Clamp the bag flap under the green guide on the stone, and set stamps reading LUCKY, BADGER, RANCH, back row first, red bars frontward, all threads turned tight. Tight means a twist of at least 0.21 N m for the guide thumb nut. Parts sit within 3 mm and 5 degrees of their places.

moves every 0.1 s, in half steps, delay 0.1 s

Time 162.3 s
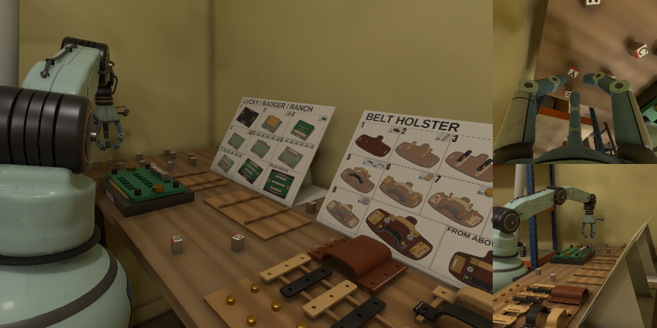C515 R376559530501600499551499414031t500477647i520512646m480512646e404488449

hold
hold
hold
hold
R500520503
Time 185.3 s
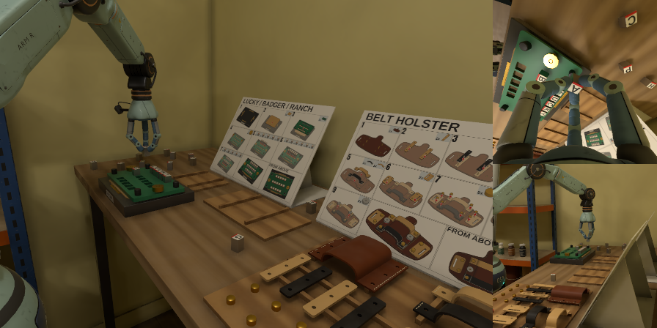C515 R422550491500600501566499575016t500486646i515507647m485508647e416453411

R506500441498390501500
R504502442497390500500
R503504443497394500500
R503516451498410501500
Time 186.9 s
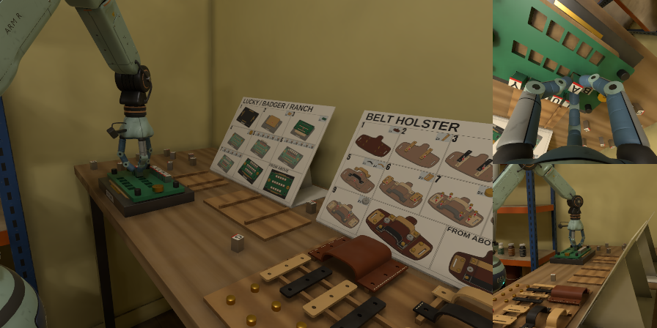C515 R423559469498600501437498578016t500486646i514508647m484508646e418444401

R500514500t500506497m514496494
R500514500
R500510500
hold
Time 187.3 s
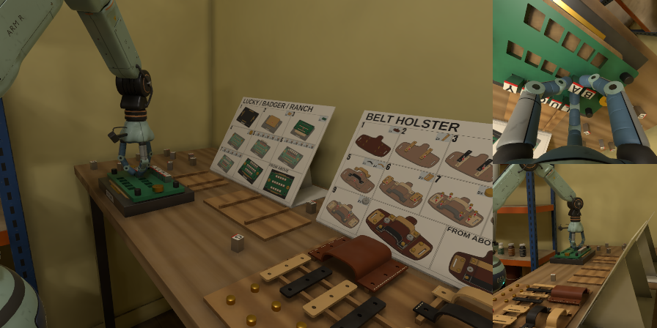C515 R424562469498600501437498578016t500486646i514508647m485509646e419445402

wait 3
Rt500503499i493498497m507498497
Rt500499500i499500500m501500500
Rt500498500i502501500m498501500
Rt500496500i503502500m497502500
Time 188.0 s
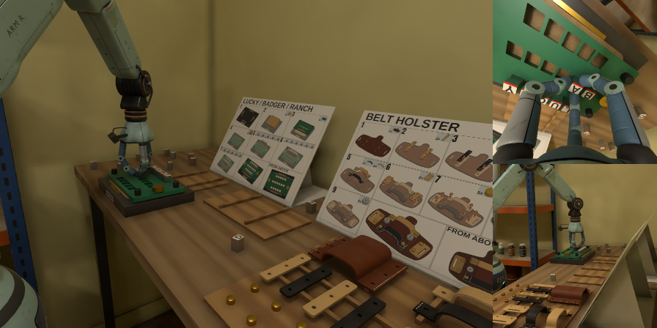C515 R424562469498600501437497578018t500485646i515508647m484509647e419445402

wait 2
Rt500498500i501501500m500501500
Rt500498501m501500500
Rt500498501
hold
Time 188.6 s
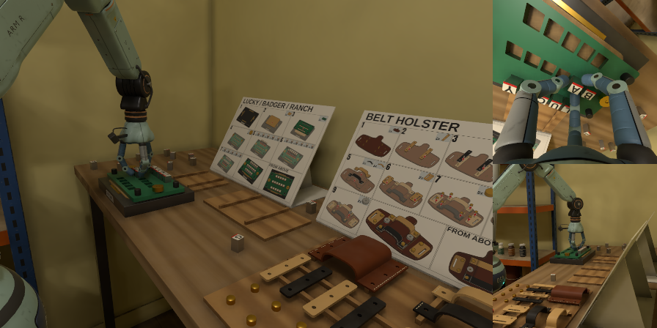C515 R423563469498600501437498578025t500481646i518510647m481511647e419445402

Rt500499500
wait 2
R500480500
R498458504500504500500t500497500i502501500m498501500
R483448524500518500500
R467448551500536500500m498501500
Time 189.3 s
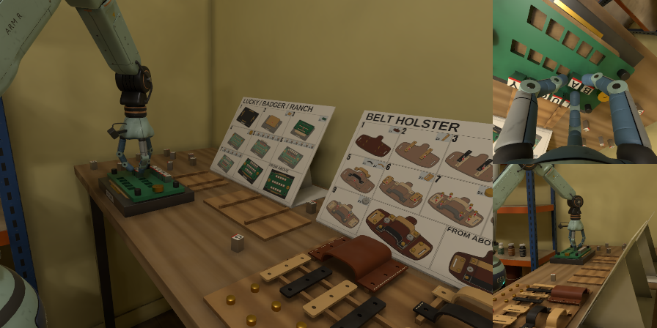C515 R423558469498600501438497578026t500479647i518511647m482511647e418443400

R447466577497552500500
R434486593497564500500
R428498601499570498500
R429502603502572499500
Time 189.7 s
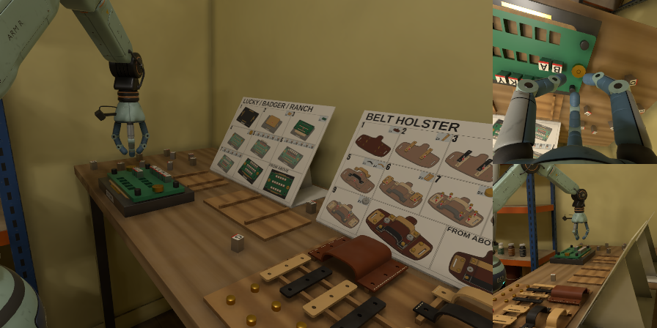C515 R413550485498600500471499596030t500476647i520511647m480512647e413449408

R429502600502572499500
R431504599502570499500
R442522584502558499500
R455542565502546499500
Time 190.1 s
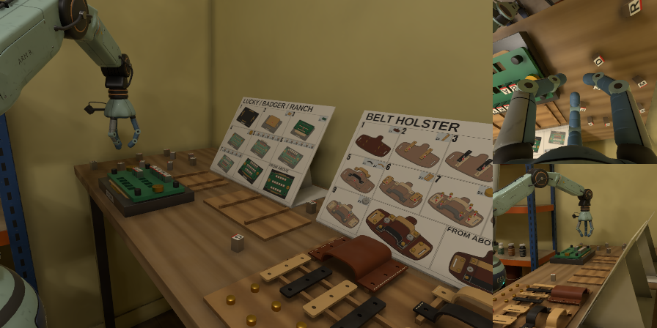C515 R397550507500600500524500597031t500476647i520512647m480512647e403467423

R475548536502526499500
R492540512
R500522503
R502508499501500502500
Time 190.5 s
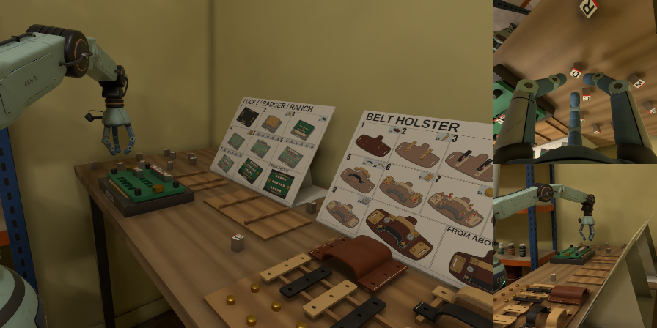C515 R391558516501600500545500589031t500476647i520512647m480512647e398484431

hold
hold
hold
R500520500
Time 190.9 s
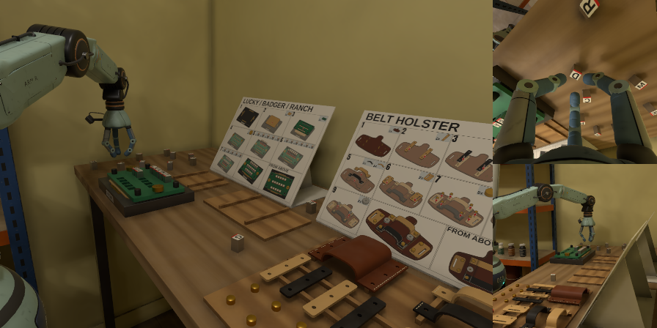C515 R391560516500600500545500589031t500476647i520512647m480512647e399483431

R498540501500502500500t500505500i495497500m504497500
R498548501
R500542503t500505500i495497500m505497500
R500526500t500505500i494497500m505497500
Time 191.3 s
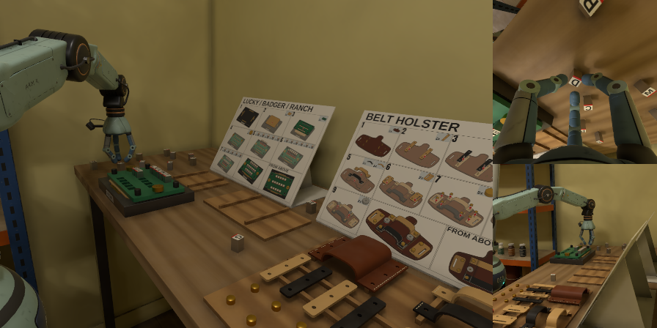C515 R391567516500600500546500589024t500480647i517510647m482510647e399486432

Rt500505500i499500499m501500500
Rt500505500i499500499
hold
Rt500502498i492496497m507496497
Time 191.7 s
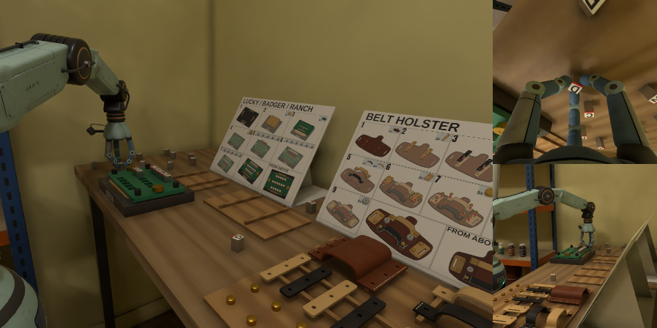C515 R391570516500600500546500589019t500484647i516509648m483509648e399488432

Rt500505497i488493495m512493495
R500496500t500507496i485492493m515492493
R500476500
R502452499i487495494m514495494
